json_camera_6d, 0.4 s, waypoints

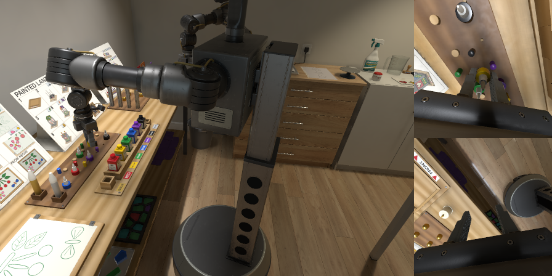R -113 -367 1480, -5 84 54, 86 31 -40, 50. L -502 18 1079, -6 84 54, 72 41 -57, 27. Base. Camera 668, 5 -84 -54
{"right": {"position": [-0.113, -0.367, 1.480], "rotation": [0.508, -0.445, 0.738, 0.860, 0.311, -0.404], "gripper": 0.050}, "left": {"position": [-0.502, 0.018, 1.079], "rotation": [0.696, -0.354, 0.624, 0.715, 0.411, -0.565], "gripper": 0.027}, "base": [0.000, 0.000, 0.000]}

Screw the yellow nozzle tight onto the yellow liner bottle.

{"right": {"position": [-0.113, -0.367, 1.479], "rotation": [0.508, -0.442, 0.739, 0.860, 0.312, -0.404], "gripper": 0.050}, "left": {"position": [-0.420, 0.002, 1.018], "rotation": [-0.067, -0.540, 0.839, 0.997, 0.006, 0.083], "gripper": 0.015}, "base": [0.000, 0.000, -0.001]}
